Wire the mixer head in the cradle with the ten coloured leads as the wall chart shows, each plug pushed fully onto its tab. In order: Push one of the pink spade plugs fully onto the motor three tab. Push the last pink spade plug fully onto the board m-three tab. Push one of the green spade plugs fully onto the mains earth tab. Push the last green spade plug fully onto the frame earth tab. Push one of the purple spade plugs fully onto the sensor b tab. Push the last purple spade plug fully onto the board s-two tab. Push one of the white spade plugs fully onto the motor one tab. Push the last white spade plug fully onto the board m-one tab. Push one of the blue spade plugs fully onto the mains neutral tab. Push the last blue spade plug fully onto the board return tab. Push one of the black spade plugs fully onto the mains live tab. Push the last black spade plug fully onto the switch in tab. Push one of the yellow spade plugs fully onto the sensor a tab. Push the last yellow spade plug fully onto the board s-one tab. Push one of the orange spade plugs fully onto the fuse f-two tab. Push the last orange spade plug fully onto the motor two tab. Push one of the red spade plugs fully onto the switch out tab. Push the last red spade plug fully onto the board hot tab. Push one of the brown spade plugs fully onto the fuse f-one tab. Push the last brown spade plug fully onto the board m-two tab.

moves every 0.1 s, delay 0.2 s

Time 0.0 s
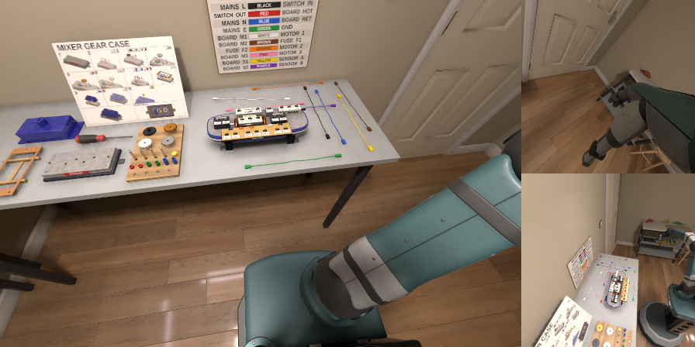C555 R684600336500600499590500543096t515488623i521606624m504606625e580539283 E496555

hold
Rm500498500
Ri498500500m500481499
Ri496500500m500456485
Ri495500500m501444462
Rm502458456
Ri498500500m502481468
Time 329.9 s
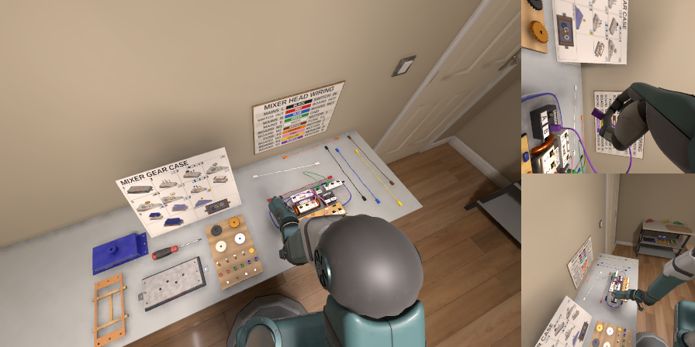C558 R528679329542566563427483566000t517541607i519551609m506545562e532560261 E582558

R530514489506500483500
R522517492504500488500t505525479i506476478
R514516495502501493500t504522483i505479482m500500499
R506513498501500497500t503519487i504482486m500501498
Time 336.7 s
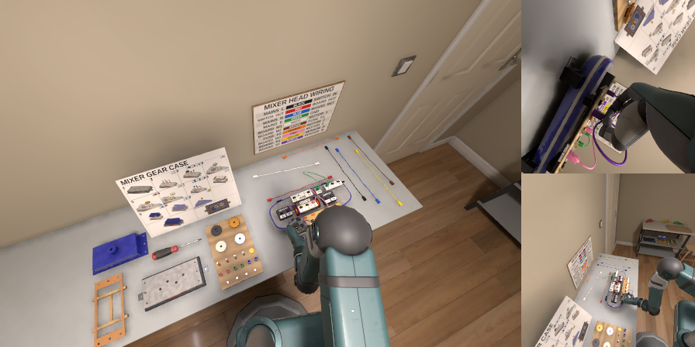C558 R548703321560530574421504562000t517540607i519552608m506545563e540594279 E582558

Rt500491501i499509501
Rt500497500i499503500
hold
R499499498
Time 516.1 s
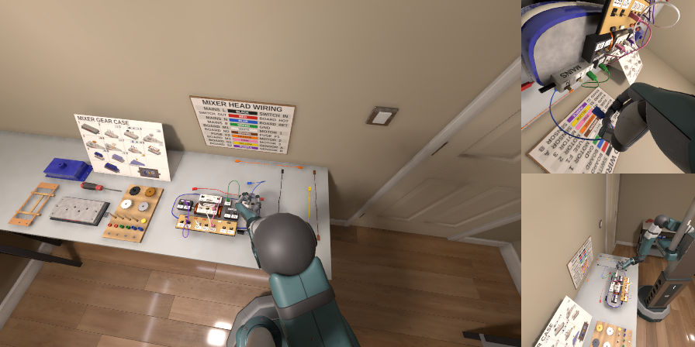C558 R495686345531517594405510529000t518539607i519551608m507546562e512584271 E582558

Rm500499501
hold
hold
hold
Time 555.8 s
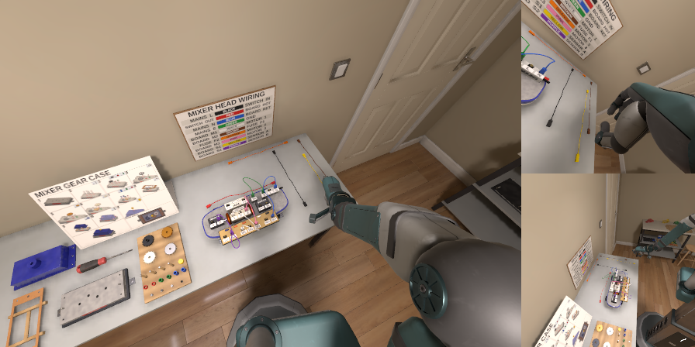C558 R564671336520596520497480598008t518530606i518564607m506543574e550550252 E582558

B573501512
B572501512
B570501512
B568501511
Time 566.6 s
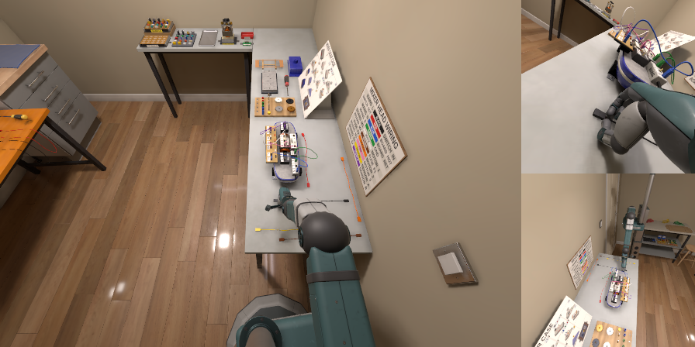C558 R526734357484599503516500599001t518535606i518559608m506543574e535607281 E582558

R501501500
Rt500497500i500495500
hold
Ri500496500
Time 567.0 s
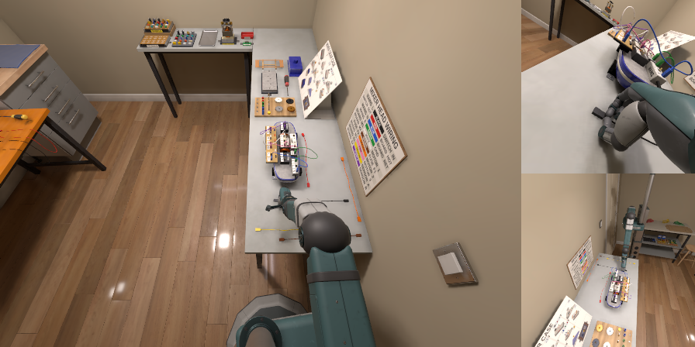C558 R526734357484599503516500599000t518539606i519555608m506543574e536607281 E582558

Ri501496499
Ri501496499
Rt500500501i500499500
Rt501511495i502491494m500500498
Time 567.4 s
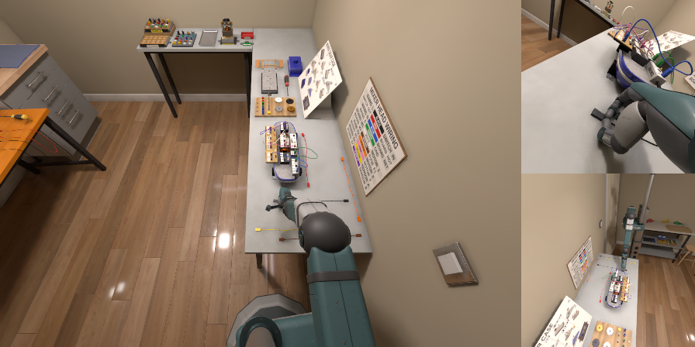C558 R527734357484599503516500599000t518536606i520551607m506543574e536607281 E582558

Rt503521488i504483487m500500497
Rt504527481i506478480m500500497
Rm500500497
Rt504526481i506477480m500500497
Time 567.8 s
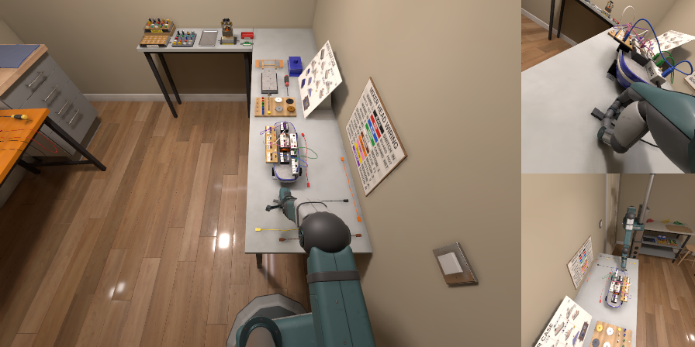C558 R526734357484599503516500599000t518537606i519550607m506543572e536607281 E582558

Rm500500497
Rt504526480i506477479m500500497
Rt504527480m500500497
Rm500500497
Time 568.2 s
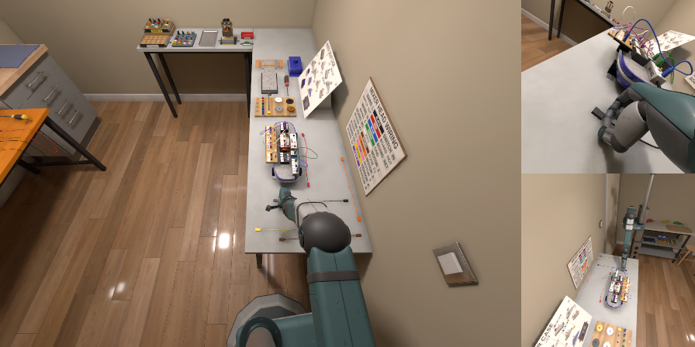C558 R526734357484599503516500599000t518538606i519549607m506544568e536607281 E582558

R500500500m500500497
R500494500m500500497
R500487500m500501498
R501479500t503524482i505479481m500501498
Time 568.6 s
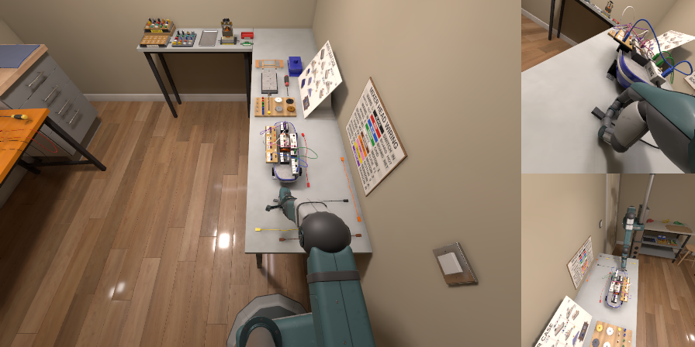C558 R526734356484599503516500599000t518539606i519550608m506544565e536607281 E582558

R503475500t503521486i505481485m500501498
R504474500499501500500t502517489i504484488m500501497
R504476500t501514492i503487491m500501498
R504479500500501500500i503487490m500501500
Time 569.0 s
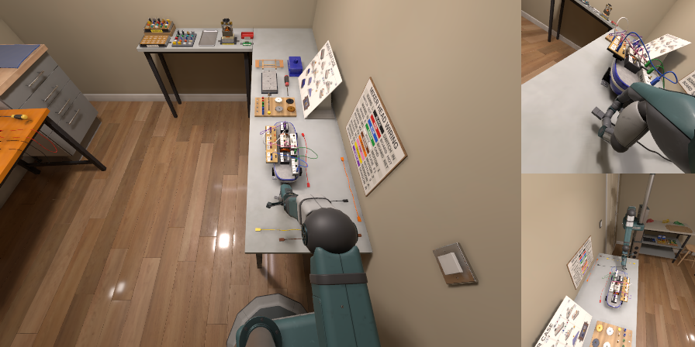C558 R527725356484599503517500599000t518538607i519550608m506545562e536600280 E582558

R504483500m500500501
R504487500
R503491500
R501495500m500500501
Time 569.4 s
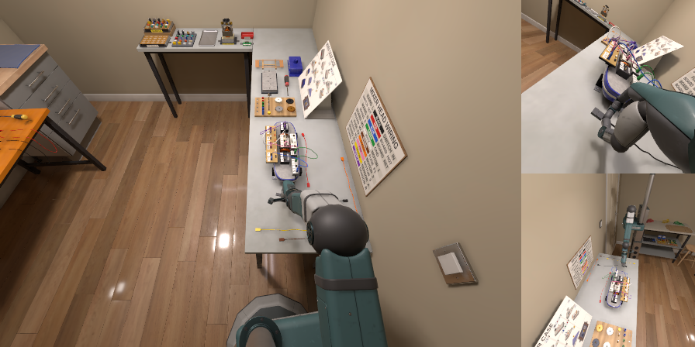C558 R529716357484599503518500598000t518538607i519550608m506546561e537592278 E582558

hold
hold
hold
R502491500500501500500
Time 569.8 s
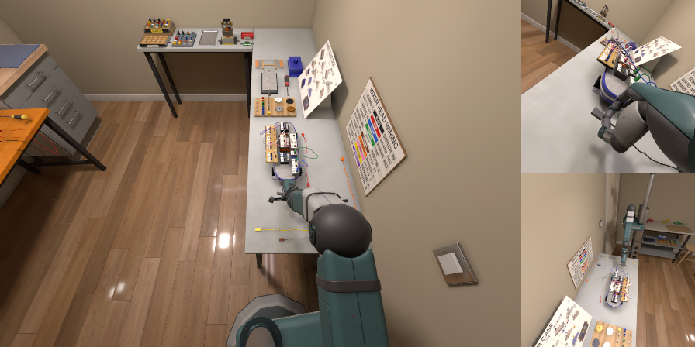C558 R529715357485599503518500598000t518538607i519550608m506545562e537590278 E582558

R504480500
R507468500500501500500
R508460499500501500500
R509453499500502500500t502516490i504485489
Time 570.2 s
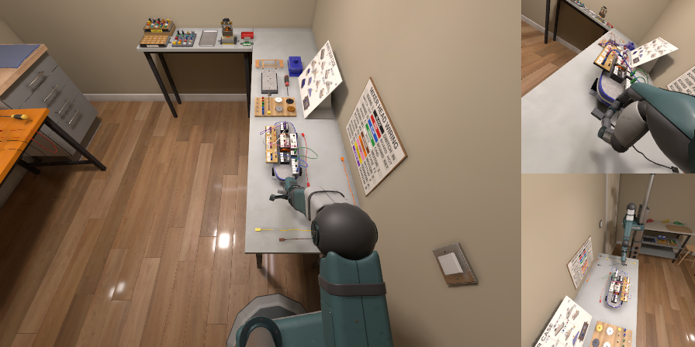C558 R530709357484599503519500598000t518538607i519550608m506545562e538586276 E582558

R510449500t501515491i503487490
R510447500499502500500t502518489i504484488
R510447500499502500500i504485488
R510447500t502516490
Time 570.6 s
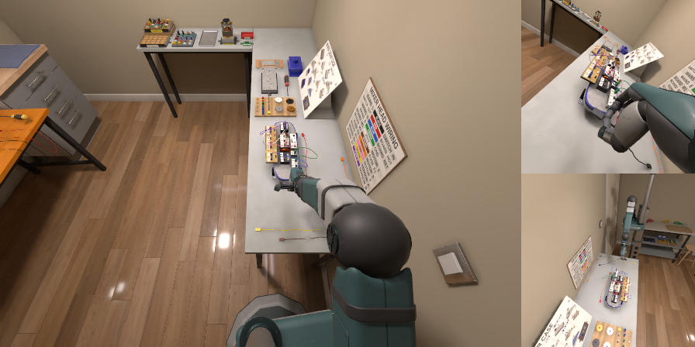C558 R534689357485599504521500598000t518538607i519550608m506545562e539572270 E582558

R510447500500501499500i504486489
R506447502502497497500t501515491i503487490
R500450505503492494500
R490461509506486490500
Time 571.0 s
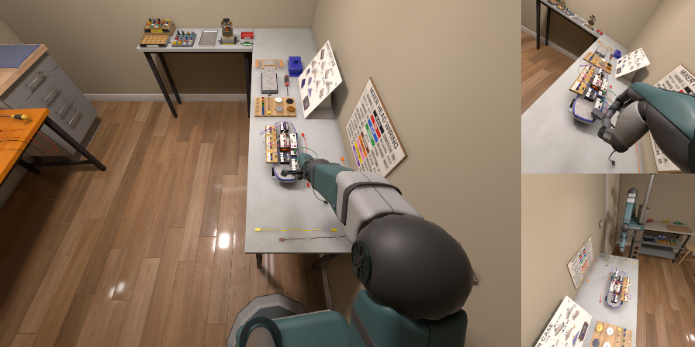C558 R538666357485599504523499597000t518538607i519550608m506545562e541558260 E582558

R483474511508481486500
R480487511508480485500
R481495510508483487500
R483499508507486489500
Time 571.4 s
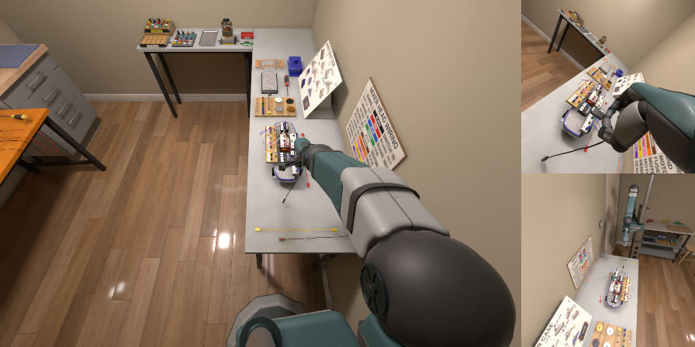C558 R534651361502599513495487599000t518538607i519550608m506545562e539551254 E582558

R486500506506489491500
R489500504504492493500
R492500503503494496500
R496500501502497498500
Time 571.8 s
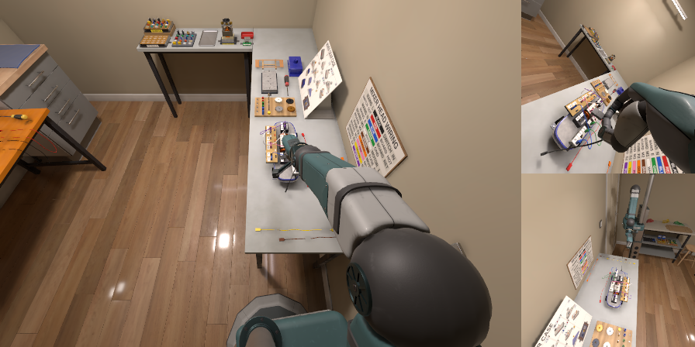C558 R529651364512597522478481596000t518538607i519550608m506545562e536552255 E582558

R499500500
hold
hold
hold
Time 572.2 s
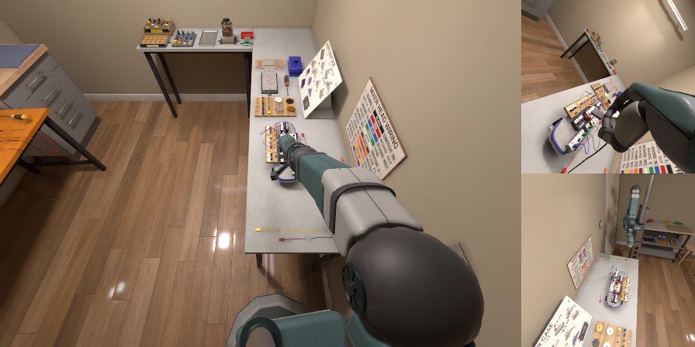C558 R527651365514596525473479594000t518538607i519550608m506545562e536553255 E582558

B499500498
B495500494
B490500487
B485500479
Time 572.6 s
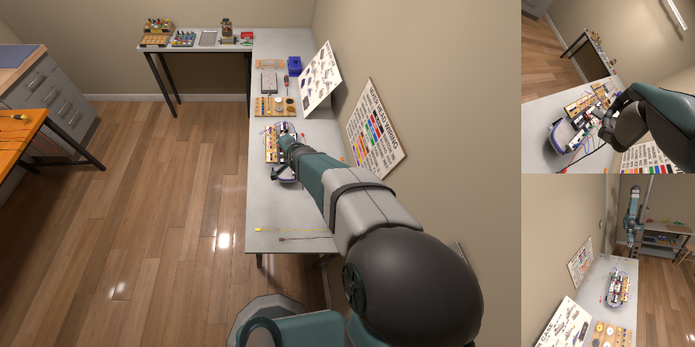C558 R527651365514596525473479594000t518538607i519550608m506545562e535553255 E582558

B480501472
R501500500 B475501466
B471501460
R500500499500500500500 B466501455
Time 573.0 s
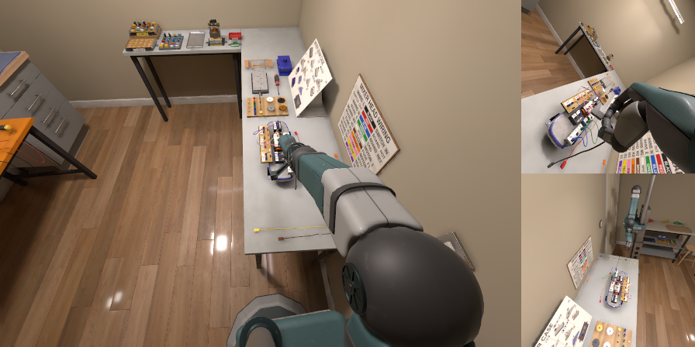C558 R527651365514596525473479594000t518538607i519550608m506545562e536553256 E582558

B462502448
B458502441
R500499500 B454503437
B450503433
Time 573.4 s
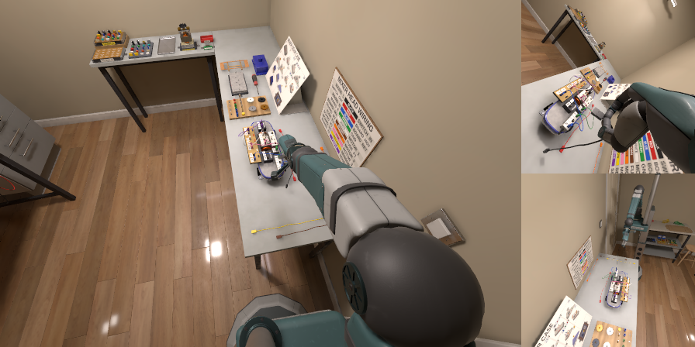C558 R528651365514596525474479594000t518538607i519550608m506545562e536553256 E582558

R500500500 B447503429
B445504425
R501500500 B443504421
B441505420
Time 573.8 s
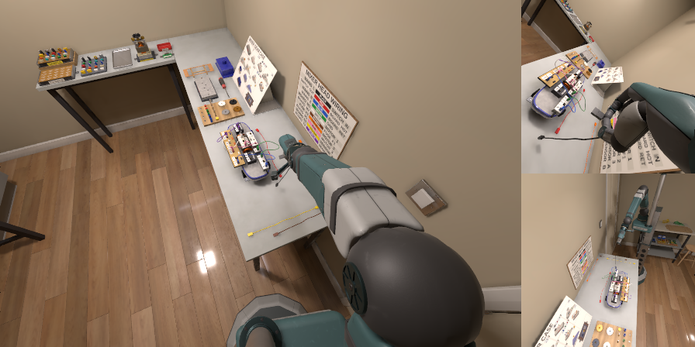C558 R528651365514596525474479594000t518538607i519550608m506545562e537553256 E582558

B440505418
B439505417
R501500500 B438505416
B437505415
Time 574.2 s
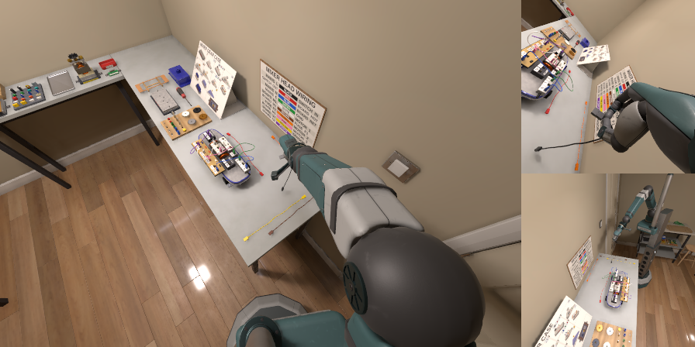C558 R528651365514596525474479594000t518538607i519550608m506545562e537553256 E582558

B437506415
R500500500500500500500 B438505416
B440505419
B442505422
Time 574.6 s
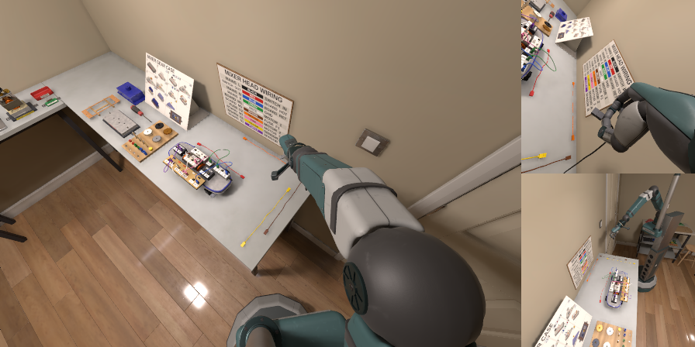C558 R528651365514596525474479594000t518538607i519550608m506545562e537553256 E582558

B443505422
B445505427
B448504431
B451504435
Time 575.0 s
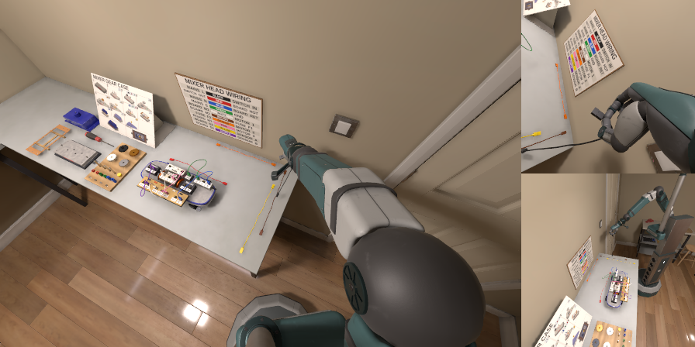C558 R528651365514596525474479594000t518538607i519550608m506545562e537553256 E582558

B455504439
B458503445
B462503452
R499500500 B467502458
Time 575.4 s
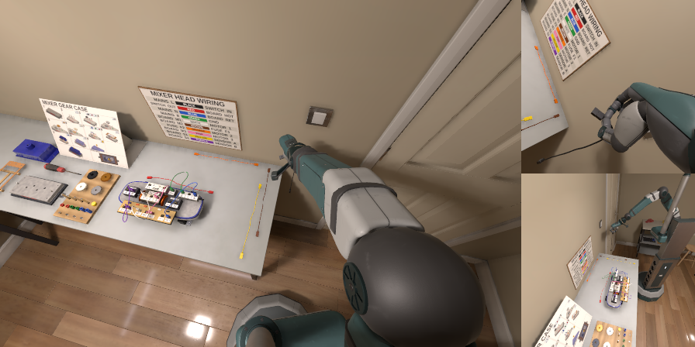C558 R528651365514596525474479594000t518538607i519550608m506545562e537553256 E582558

B472502465
R501500501 B476502472
B480501478
R499499500 B486501485
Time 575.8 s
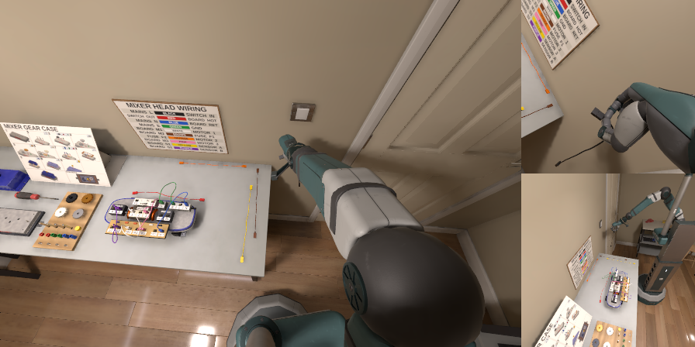C558 R528651365514596525474479594000t518538607i519550608m506545562e536553256 E582558

B491501490
B496501495
R501500500 B493501498
B481501499
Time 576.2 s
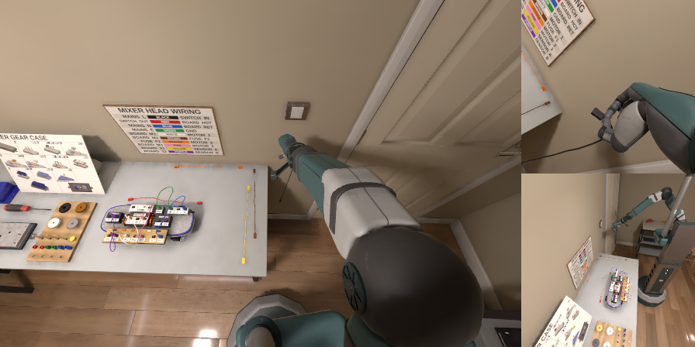C558 R527651365514596525474479594000t518538607i519550608m506545562e536553255 E582558

B465501501
B453500507
B446500510
B443499509
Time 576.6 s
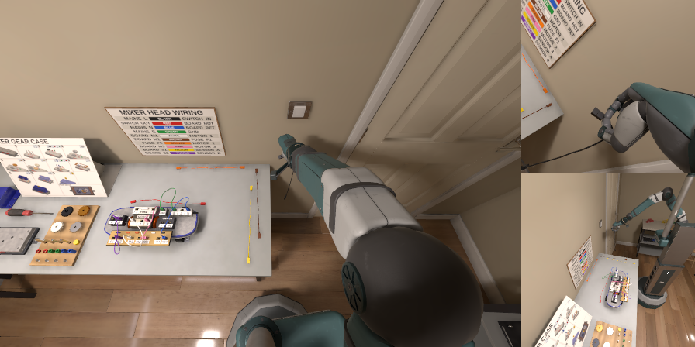C558 R527651365514596525474479594000t518538607i519550608m506545562e535553255 E582558

B446499509
B454499508
B466499507
B482499506
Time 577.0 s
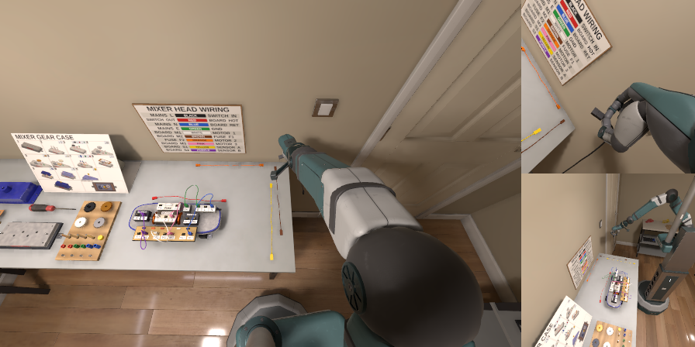C558 R527651365514596525474479594000t518538607i519550608m506545562e539553256 E582558

B495499510
B501499519
R500500499 B501499533
B500499548
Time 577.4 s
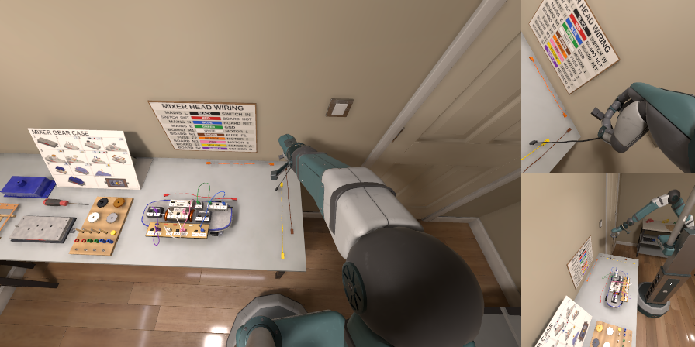C558 R527651365514596525474479594000t518538607i519550608m506545562e536553255 E582558

R497500500 B500499560
R499500500 B500499565
R500500500500500500500 B500499565
B500499559
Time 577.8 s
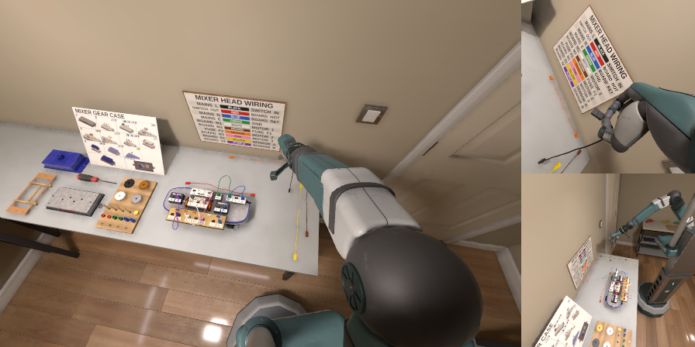C558 R527651365514596525473479594000t518538607i519550608m506545562e536553255 E582558

B499499549
R501499499 B499499534
R502499499 B500499516
hold
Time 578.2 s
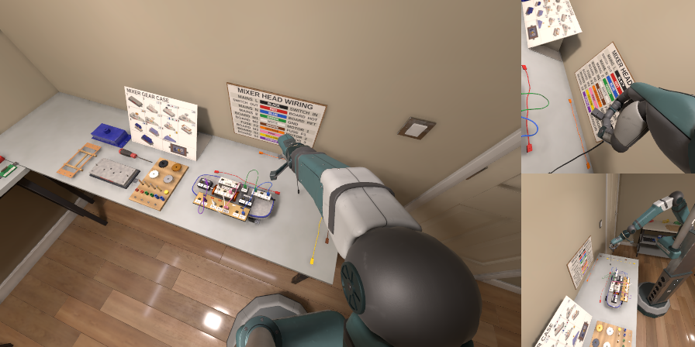C558 R527651365514596525473479594000t518538607i519550608m506545562e537553255 E582558

R502500500
hold
hold
hold
